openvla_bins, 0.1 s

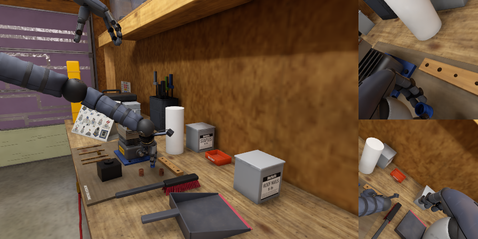R -254 -247 643, -1 97 23, 85 -12 52, 96, tips 15 -12 123, 21 106 124, 4 106 125, -13 107 122, -28 104 102. L -128 200 989, -1 97 23, 3 23 -97, 15, tips 15 -31 124, 24 -61 125, 6 -62 125, -10 -40 62, -21 -40 56. Base. Camera 482, 1 -97 -23

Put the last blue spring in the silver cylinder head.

128 128 128 128 128 128 255 128 128 128 128 128 128 128 128 128 128 128 128 128 128 128 126 114 128 128 128 128 2 128 128 128 128 128 128 128 128 128 128 128 127 128 128 128 128 128 128
